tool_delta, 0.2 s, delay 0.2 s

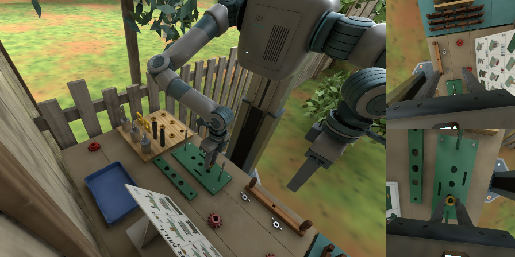R 130 632 492, 0 100 1, 74 0 67, 30. L 321 388 272, 0 100 1, -74 0 -68, 70. Base. Camera 683, 6 66 75, 100 -9 0

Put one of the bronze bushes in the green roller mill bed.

R497497512501499500489 L499500500 B500500500
